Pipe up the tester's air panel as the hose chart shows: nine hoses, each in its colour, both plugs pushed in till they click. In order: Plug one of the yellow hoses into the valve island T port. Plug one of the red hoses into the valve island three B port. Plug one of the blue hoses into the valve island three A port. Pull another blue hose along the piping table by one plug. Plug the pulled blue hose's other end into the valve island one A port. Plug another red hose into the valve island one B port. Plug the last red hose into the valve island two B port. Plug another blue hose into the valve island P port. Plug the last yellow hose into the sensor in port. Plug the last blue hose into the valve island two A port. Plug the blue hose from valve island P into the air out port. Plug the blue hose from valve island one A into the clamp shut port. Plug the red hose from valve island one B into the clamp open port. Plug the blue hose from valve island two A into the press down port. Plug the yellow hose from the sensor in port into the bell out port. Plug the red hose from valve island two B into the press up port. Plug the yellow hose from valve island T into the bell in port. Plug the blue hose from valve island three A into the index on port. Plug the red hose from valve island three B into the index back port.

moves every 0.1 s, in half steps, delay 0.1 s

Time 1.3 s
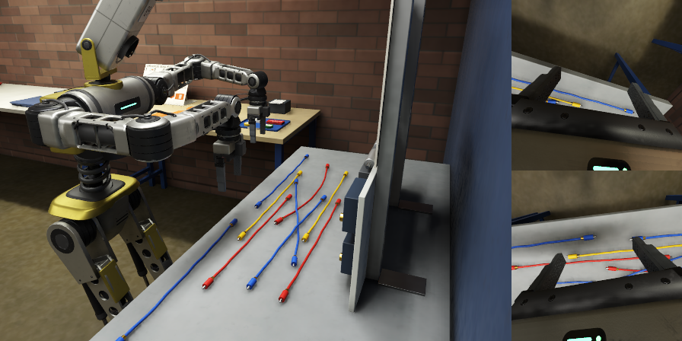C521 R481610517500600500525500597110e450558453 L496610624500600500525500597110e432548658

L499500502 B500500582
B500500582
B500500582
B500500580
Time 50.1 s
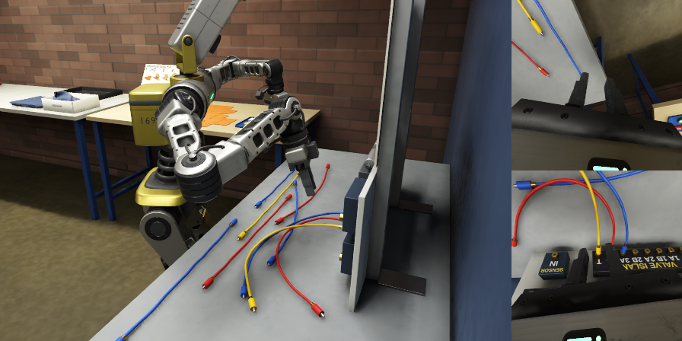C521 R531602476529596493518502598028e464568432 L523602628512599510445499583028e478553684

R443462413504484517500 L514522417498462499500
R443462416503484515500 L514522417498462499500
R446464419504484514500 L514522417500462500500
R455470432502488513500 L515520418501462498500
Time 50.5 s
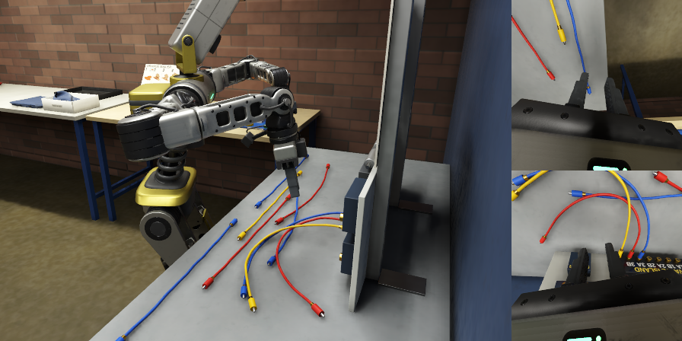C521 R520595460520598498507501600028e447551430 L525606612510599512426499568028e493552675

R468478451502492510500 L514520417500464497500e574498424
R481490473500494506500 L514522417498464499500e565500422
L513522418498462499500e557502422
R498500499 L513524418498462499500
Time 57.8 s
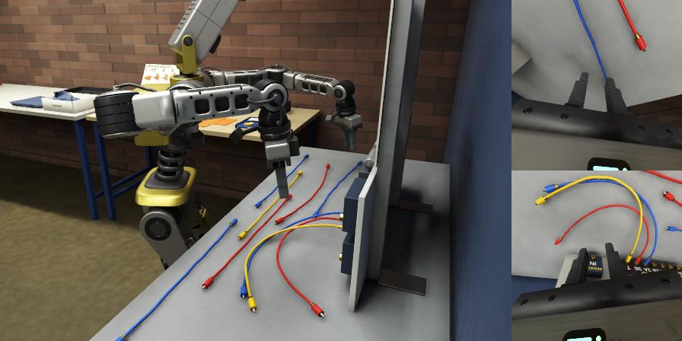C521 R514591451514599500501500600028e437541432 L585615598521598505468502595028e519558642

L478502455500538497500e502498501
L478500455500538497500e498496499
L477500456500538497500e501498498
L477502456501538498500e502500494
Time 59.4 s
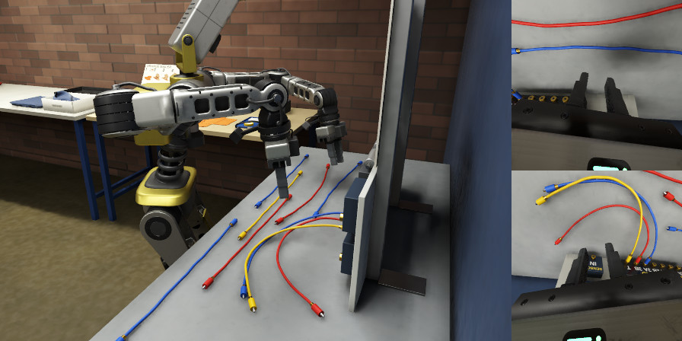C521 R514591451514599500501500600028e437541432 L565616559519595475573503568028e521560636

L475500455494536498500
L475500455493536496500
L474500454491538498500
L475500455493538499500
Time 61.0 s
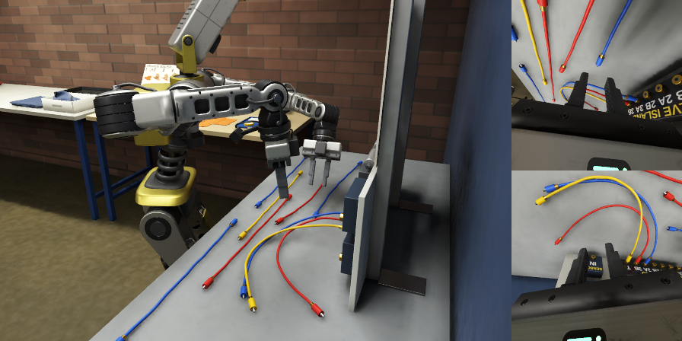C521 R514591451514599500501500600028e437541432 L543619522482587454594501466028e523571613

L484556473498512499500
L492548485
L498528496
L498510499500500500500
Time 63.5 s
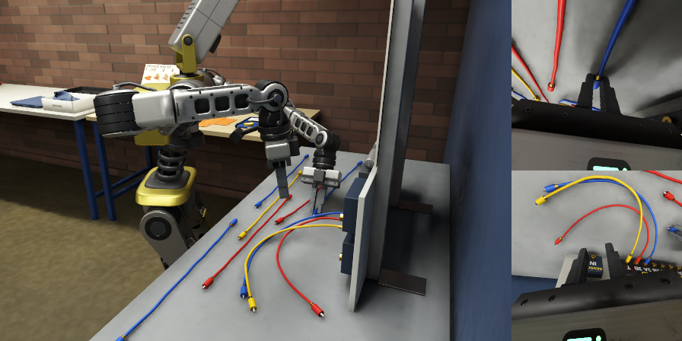C521 R514591451514599500501500600028e437540432 L542636514481587454593500463012e520579603

L512464505500464500500
L510470506500462500500
L510472506500462500500
L512474508500462500500
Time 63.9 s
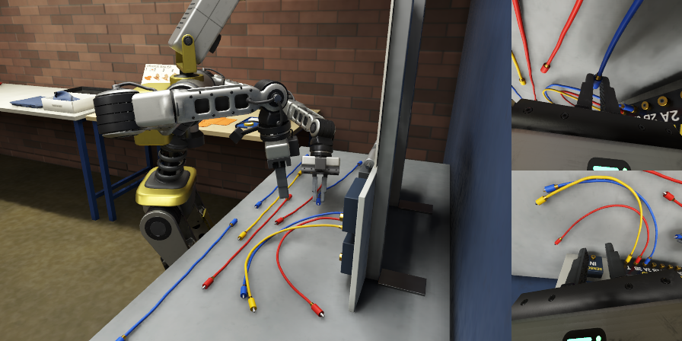C521 R514591451514599500501500600028e437540432 L545627515495587450599500489012e522574611

L513474509500460500500e506474521
L515478510500460500500e505474515
L515480510500462500500e504476514
L515482513499462502500
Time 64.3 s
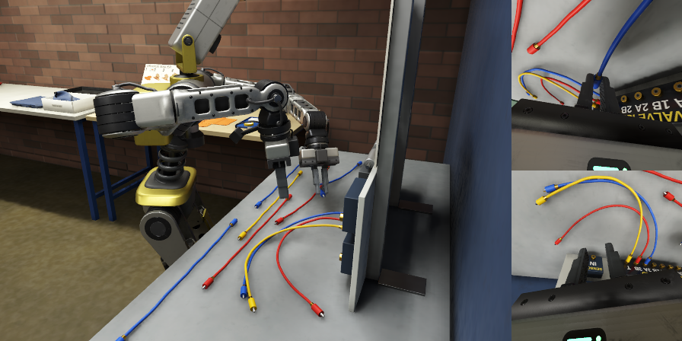C521 R514591451514599500501500600028e437541432 L547622517508587451599499515012e523570614

L515484516500462500500
L517488517500460500500
L518490519500460500500
L520492520500460500500
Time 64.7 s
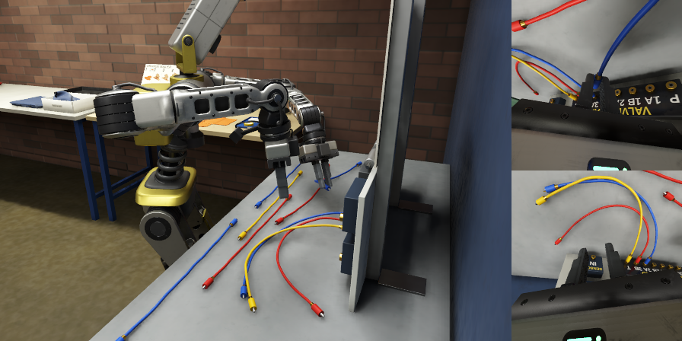C521 R514591451514599500501500600028e437541432 L551619520522586454591500542012e524566616

L521492521502462501500
L520494523500462500500
L523498522500462500500
L524502524500460500500e501488496
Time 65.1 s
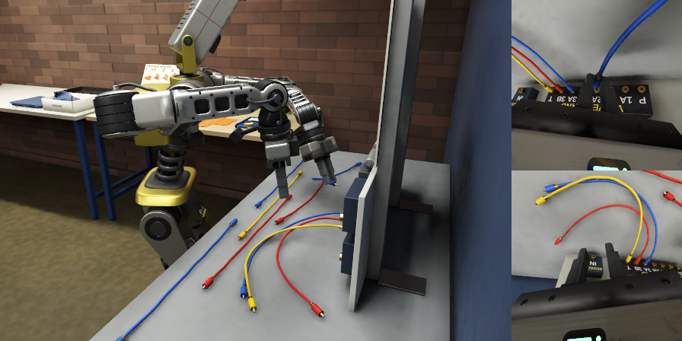C521 R514591451514599500501500600028e437541432 L556617525535586464573500569012e524565616

L526504522500460500500e501492490
L529506522500462500500
L535516514500466500500
L541532504500474500500
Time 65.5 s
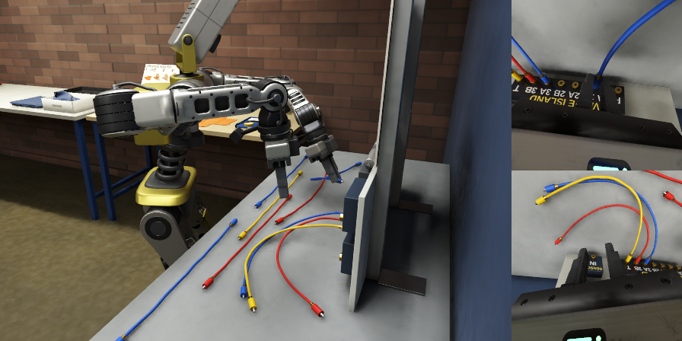C521 R514591451514599500501500600028e437540432 L562618530544586475550500586012e524565614

L542540494500484500500
L538536490
L525526490
L511512494
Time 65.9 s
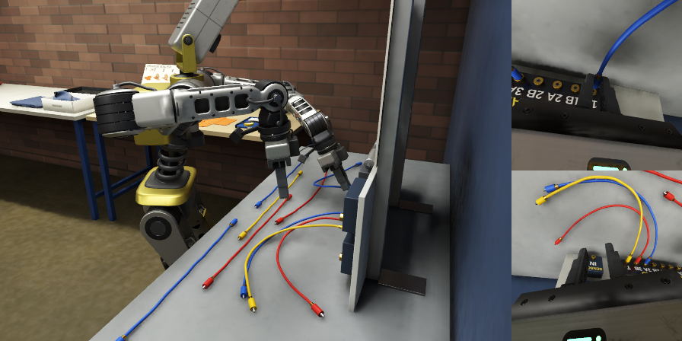C521 R514591451514599500501500600028e437540432 L569625529546587479541500591012e523568609

hold
hold
hold
hold
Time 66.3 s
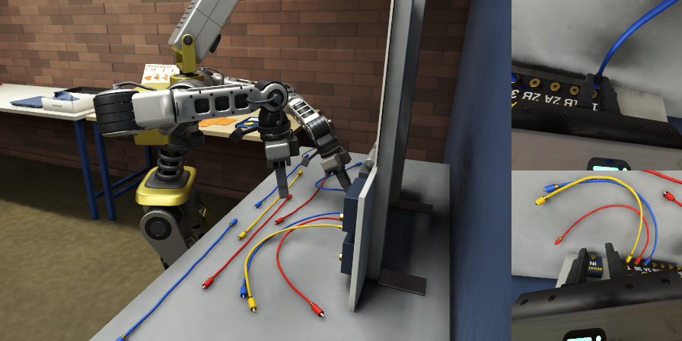C521 R514591451514599500501500600028e437540432 L571627528546586479542500591012e523569608

hold
hold
L510500498500500503500
L520500496502500504500
L522502493502500504500
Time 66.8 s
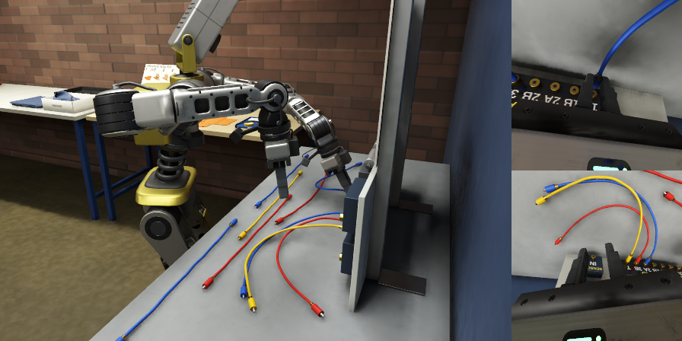C521 R514591451514599500501500600028e437540432 L572627528545587479541500591012e523569606

L521500491502500504500
L518500492
L515500495
L515500495
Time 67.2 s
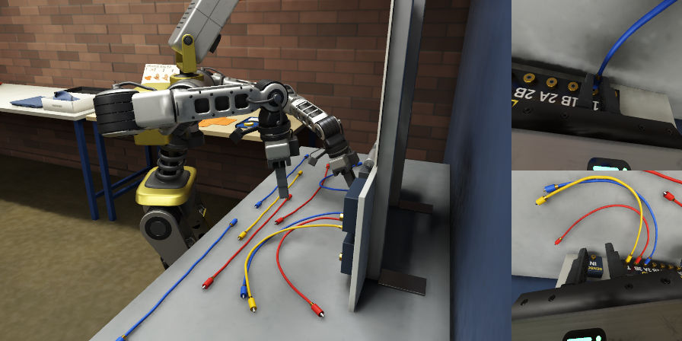C521 R514591451514599500501500600028e437540432 L576627526543588480542500591012e522569602

L517500493
L518500492500500497500
L521500491498500496500
L525500490497500495500
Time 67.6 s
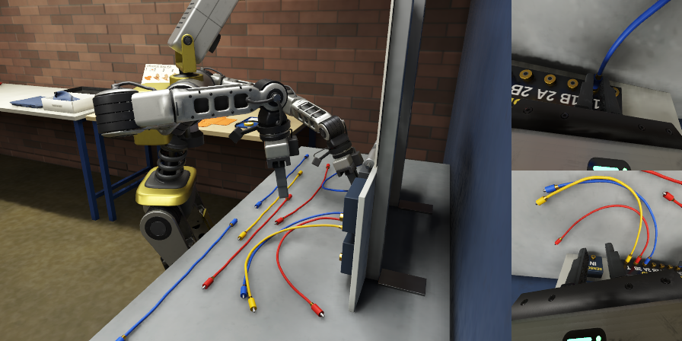C521 R514591452514599500501500600028e437540432 L578627525542588481541500591012e521570599

L529500488497500492500
hold
L519498493497500495500
L511498496497500497500
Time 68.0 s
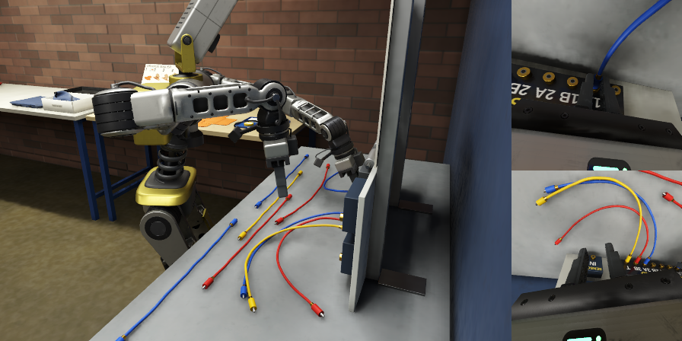C521 R513591452515599500501500600028e437540432 L580627525543588481541500591012e521570597

L503500500498500499500
L499500502
L496500502
L496500502500500500500
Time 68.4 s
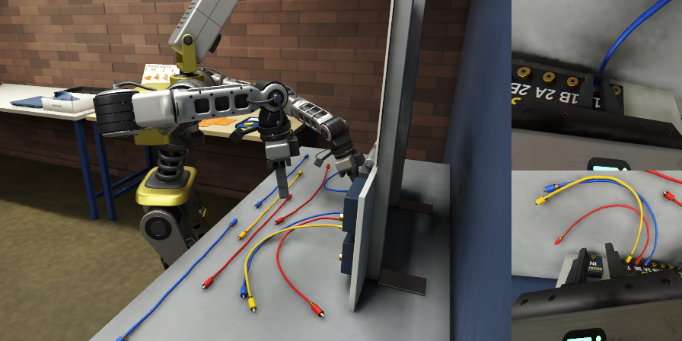C521 R514591451514599500501500600028e437540432 L580627525543588480542500591012e521570599

Le502492501
hold
hold
L496500502502500501516
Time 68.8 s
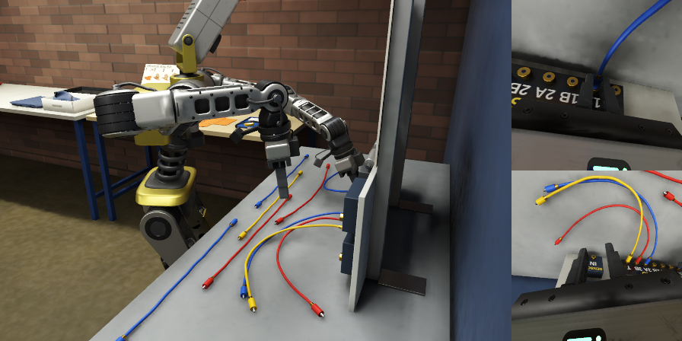C521 R514591451514599500501500600028e437541432 L580627525543588480542500591012e522569599

hold
hold
hold
L499496502
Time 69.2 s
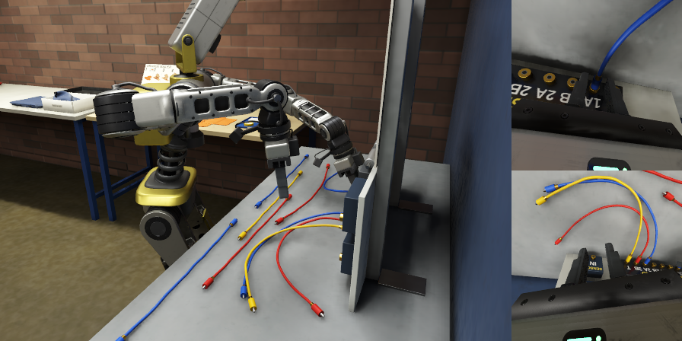C521 R514591451514599500501500600028e437541432 L579627525543588481542500591028e522569599

L486474507500502500500
L471452512500508500500
L460450516500520500500
R500500500 L456460515499532502500
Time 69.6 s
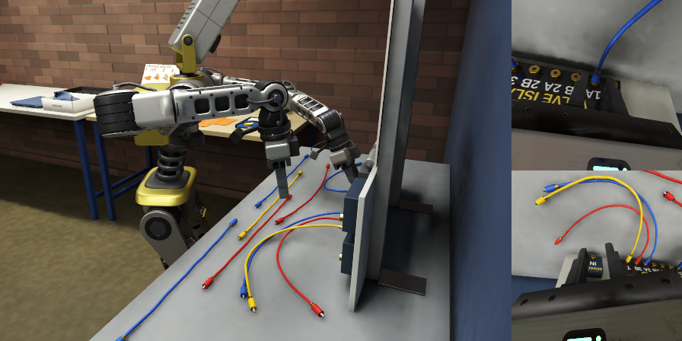C521 R514591451514599500501500600028e437541432 L574619527542588477548500588028e523565606

L457472513499538502500
L460478510500538500500
L461484506500538500500e500494540
L459488502499540502500e500494534
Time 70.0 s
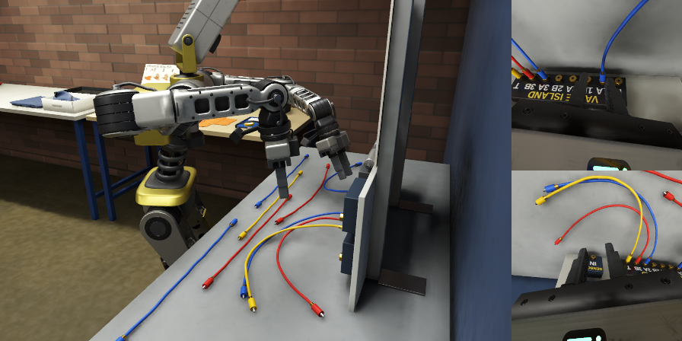C521 R514591451514599500501500600028e437540432 L565614530534588466570500571028e524564617

L459494496499540502500e499498526
L458496490500538500500
L458496485500538500500
L458500482499538502500
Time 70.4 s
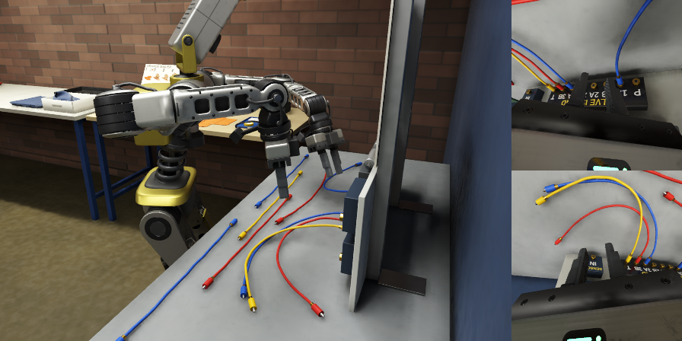C521 R514591451514599500501500600028e437541432 L556613528523588458588500548028e524564621

L459502480499538502500
L457504479499540502500
L456504478498540499500
L457504476498538499500
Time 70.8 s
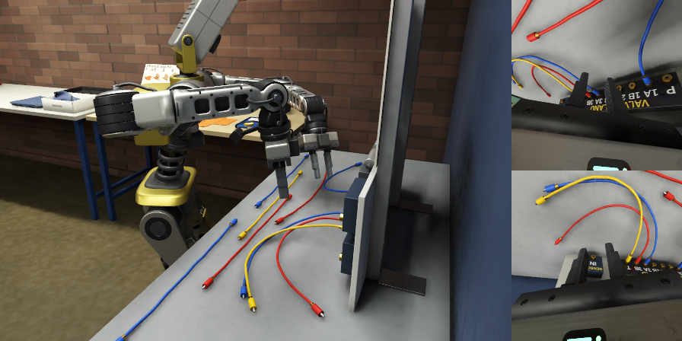C521 R514591451514599500501500600028e437541432 L548613524511587453597501524028e524566620

L456504475500538500500
L457504476500538500500
L457504476499538502500
L456506478499538502500e500504476
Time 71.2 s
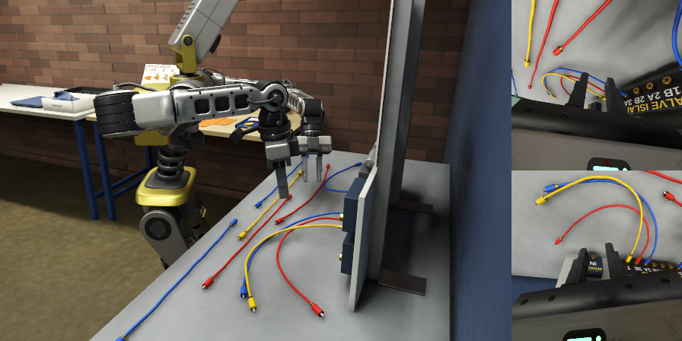C521 R514591451514599500501500600028e437541432 L539614519498587451600501496028e524568617

L456508478500540500500
L456508478498540499500
L456510478499538502500
L456512478500538500500
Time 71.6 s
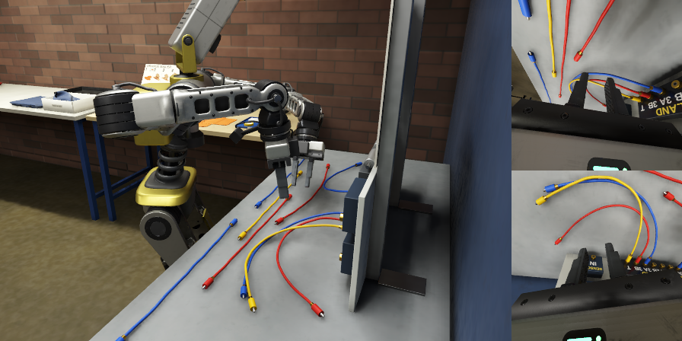C521 R514591451514599500501500600028e437541432 L528616514481587454593501464028e523570609

L457516476498538499500
L456524478498536499500
L460542479500532500500
L466558478500524500500
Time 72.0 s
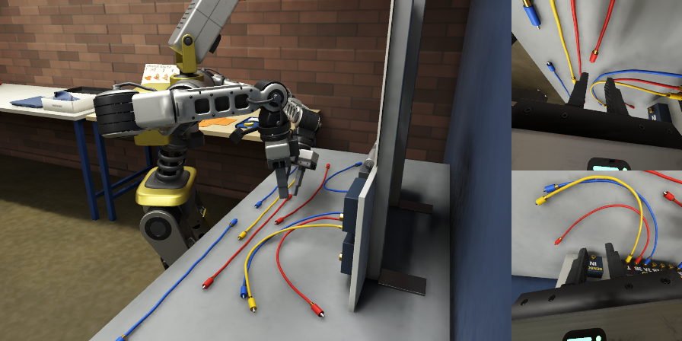C521 R514591451514599500501500600028e437541432 L519622509470587460580500441028e521575602

L476558482500512500500
L489548488
L497528495500500500500
L498510499
